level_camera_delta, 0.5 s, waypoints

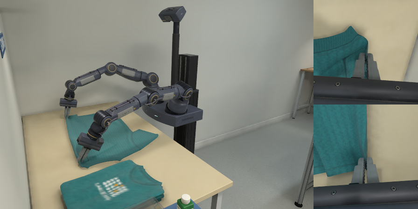R -642 597 1495, -21 97 -11, -87 -24 -43, 4. L -360 599 938, -48 84 -24, -76 -54 -37, 4. Base. Camera 625, 0 32 95, 100 -1 0

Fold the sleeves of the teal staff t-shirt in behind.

R487503493500500500496 L500500500500500500498 B500500500
